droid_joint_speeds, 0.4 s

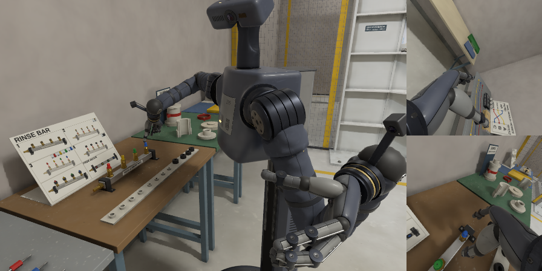R joints 102 94 -121 126 -138 97 -28, 366 -527 140, 32 -10 -94, -32 -95 0, 84, tips 15 -2 125, 24 95 127, 7 99 126, -10 40 66, -21 39 59. L joints -16 10 104 143 88 -85 85, 221 495 362, 95 -30 5, -29 -90 33, 96, tips 15 12 123, 21 -106 124, 4 -106 125, -13 -107 122, -28 -104 102. Torso joints 733. Base. Camera 385 766 575, -22 -92 -33, -97 25 -3

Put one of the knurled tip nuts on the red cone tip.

[-0.22, 0.09, -0.05, 0.31, 0.07, 0.12, -0.23, 0.40, 0.000, 0.013, 0.000, 0.000, -0.027, 0.000, 0.000, -0.030, 0.000, 0.000, 0.000, 0.000, 0.000, 0.000, 0.000, 0.00, 0.00, -0.01, 0.00, -0.01, 0.00, 0.00, 0.00, 0.000, 0.000, 0.000, 0.000, 0.000, 0.000, 0.000, 0.000, 0.000, 0.000, 0.000, 0.000, 0.000, 0.000, 0.000, 0.000, 0.000, 0.000, 0.000]
